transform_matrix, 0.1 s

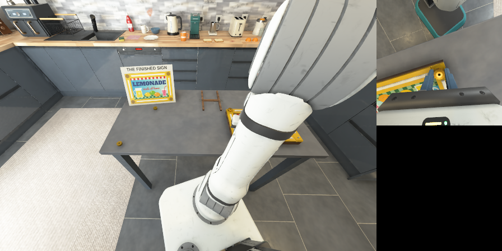R 282 -240 57, 0 0 -100, 53 85 0, 27. Base. Head -18 50. Camera -3 126 595, 61 -20 -77, -31 -95 0
matrix: -0.848 0.531 -0.001 0.282 0.531 0.848 -0.001 -0.240 0.000 -0.001 -1.000 0.057; gripper: 0.027
base: 0.000 0.000 0.000
head: -0.311 0.874

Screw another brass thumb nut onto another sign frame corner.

matrix: -0.848 0.530 -0.001 0.282 0.530 0.848 -0.001 -0.240 0.000 -0.001 -1.000 0.056; gripper: 0.042
base: 0.000 0.000 0.001
